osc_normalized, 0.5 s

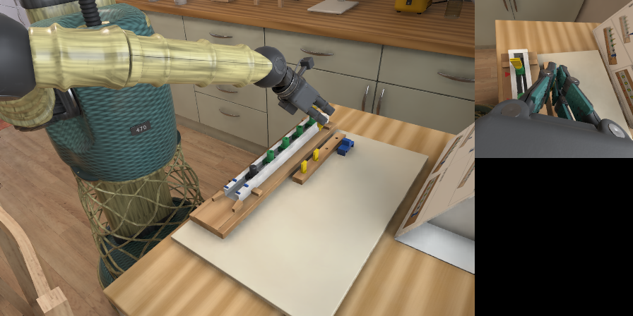R 567 354 133, 12 69 -71, 98 -18 -1, 5. Base. Camera 1089 -271 587, -67 45 -59, 60 79 -8

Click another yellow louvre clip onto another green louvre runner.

[-0.092, -0.042, 0.044, 0.008, -0.005, -0.560, 1.00, 0.000, 0.000, 0.000]
